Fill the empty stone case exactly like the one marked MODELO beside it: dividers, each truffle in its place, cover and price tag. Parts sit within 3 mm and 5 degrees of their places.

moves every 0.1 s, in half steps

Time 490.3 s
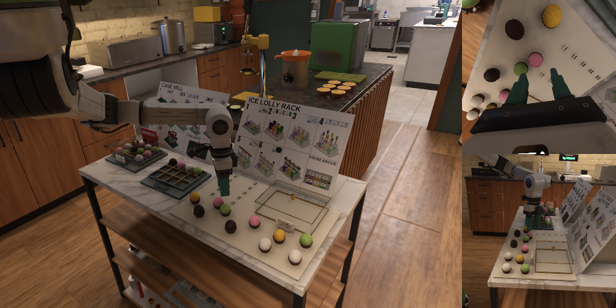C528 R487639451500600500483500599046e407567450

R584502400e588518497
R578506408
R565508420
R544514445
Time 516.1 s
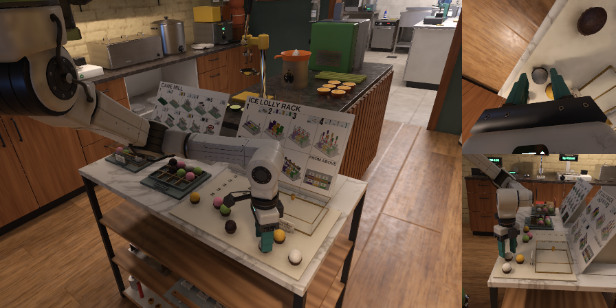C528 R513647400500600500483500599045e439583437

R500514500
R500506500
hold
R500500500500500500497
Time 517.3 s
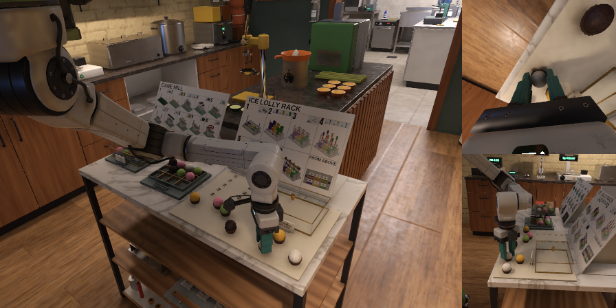C528 R513650401500600500483500599032e439584436

R500488500
R499478501
R491456511500500500497
R478440526e478472529
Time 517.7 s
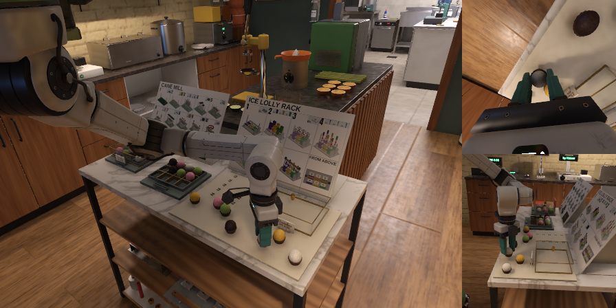C528 R512643402500600500483500599032e438583437

R456444555e448468538
R434462578e417470537
R420480593e399472529
R419490598e395472522
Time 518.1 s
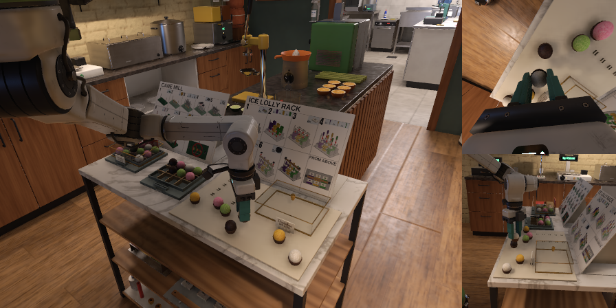C528 R498636419500600500483500599032e423576445

R419498598e398474513
R419498598e402472506
R419498598e408470501
R419498598e414470496
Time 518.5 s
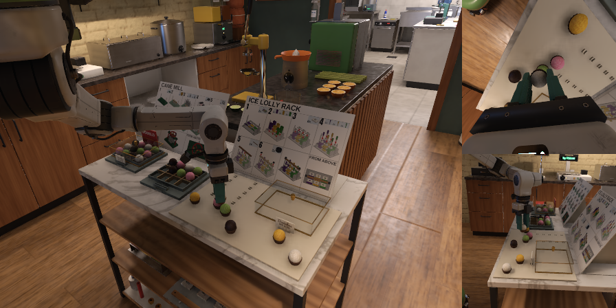C528 R482636440500600500483500599032e402570447

R419500598e421472492
R419500598e428472490
R419500598e437474491
R419498598e444474490
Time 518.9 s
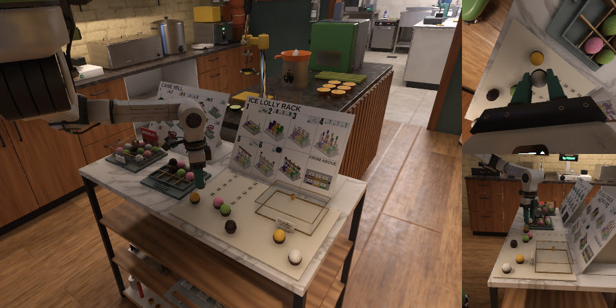C528 R465636461500600500484500599032e386564445

R419498598e451476488
R419498598e461478490
R420498596e469480493
R419498598e477482496
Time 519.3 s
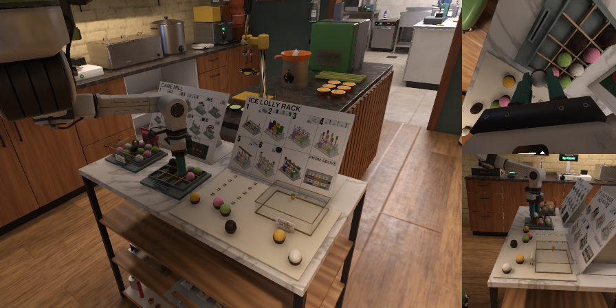C528 R448635482500600500484500599032e377560443

R419498598e485484498
R422500595e494488503
R428504587e504490507
R438508574
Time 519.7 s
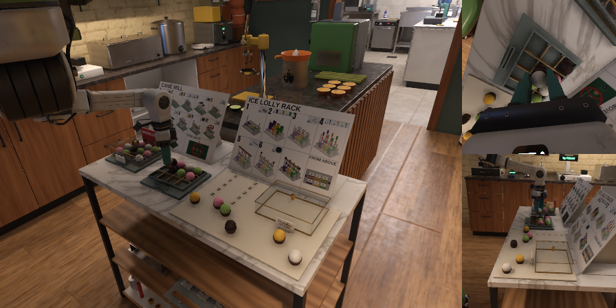C528 R432636502500600500483500599032e376557444

R459510552
R475514529
R490510512
hold
